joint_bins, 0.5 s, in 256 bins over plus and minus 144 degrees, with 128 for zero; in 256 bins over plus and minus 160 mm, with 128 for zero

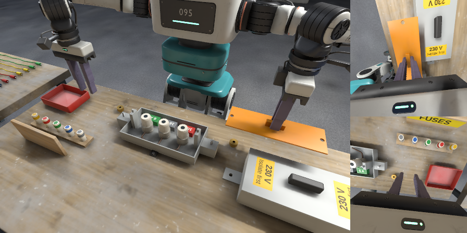R joints 109 54 -100 108 -78 91 -129, 435 -251 130, 0 0 -100, 5 -100 0, 37. L joints 99 81 -83 121 -80 102 -46, 349 366 138, 0 0 -100, 100 4 0, 13. Torso joints 341. Base. Camera 807 294 521, -65 -34 -68, -45 89 -2

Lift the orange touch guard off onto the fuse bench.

128 128 128 128 128 128 128 75 122 140 126 124 122 122 111 0 128 128 128 128
